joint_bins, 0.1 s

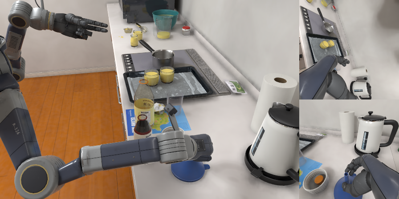R joints 98 53 -57 63 82 -62 -2, 414 -630 107, 41 45 -79, 74 -67 0, 25, tips 15 27 124, 23 66 126, 7 67 125, -10 40 66, -21 39 60. L joints -20 54 -36 104 9 -76 132, 450 -222 414, 18 -98 -5, -90 -18 39, 96, tips 15 12 123, 24 -106 124, 6 -106 125, -10 -41 66, -22 -39 60. Torso joints 633. Camera -144 -864 678, 68 48 -55, 57 -82 -1

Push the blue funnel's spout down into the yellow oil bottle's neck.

128 128 128 128 128 128 128 44 128 129 128 128 126 128 128 126 128 128 128 128 128 128 128 128 128 128 128 128 128 128 255 128 128 128 128 128 128 128 128 128 128 128 128 128 128 128 128
